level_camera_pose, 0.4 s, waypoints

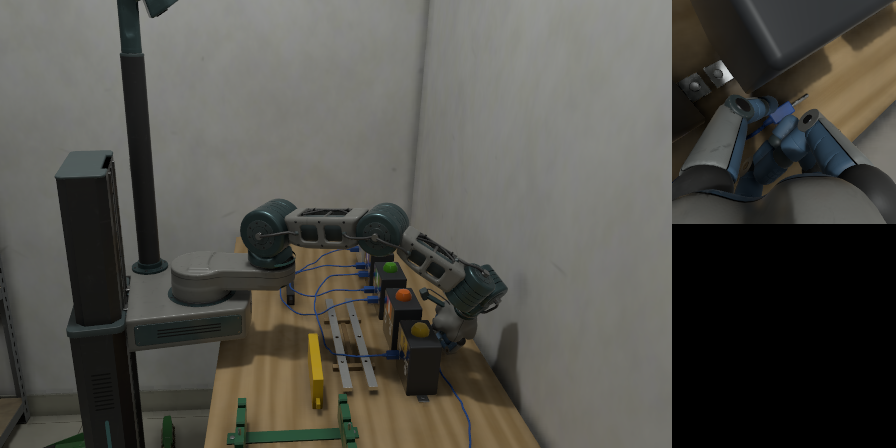R 279 748 1213, -24 85 48, 92 4 39, 10, tips 0 -24 162, -23 0 98, 0 5 153, 11 0 137. Base. Camera 770, 1 34 94, 100 -4 0
R570687553476585548592504539010t500500500i500500500m500500500r500500500 B500500500

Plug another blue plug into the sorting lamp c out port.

R572650555486595528595505531000t500510496m500481487r501500500
